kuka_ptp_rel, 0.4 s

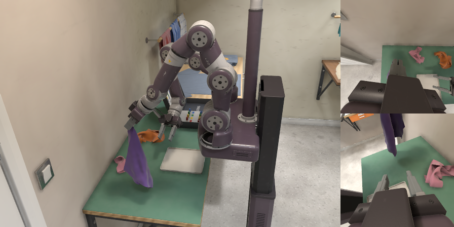R joints 15 57 13 123 -83 -56 -17, 351 -75 190, 17 80 -57, 98 -21 -1, 51. L joints 2 -6 19 135 -28 -10 19, 428 181 405, 64 -6 -76, -13 -99 -3, 2. Torso joints 910. Base. Camera -45 1204 1040, 24 -85 -47, -97 -24 -6

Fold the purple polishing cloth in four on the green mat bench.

R: PTP_REL {A1 0.12, A2 -0.56, A3 0.11, A4 0.46, A5 -0.07, A6 -0.01, A7 -0.08}
L: PTP_REL {A1 8.06, A2 5.27, A3 -6.30, A4 0.40, A5 -35.03, A6 -9.36, A7 16.67}
L: GRIP(5.2)
SET_torso({t1 -2.3})
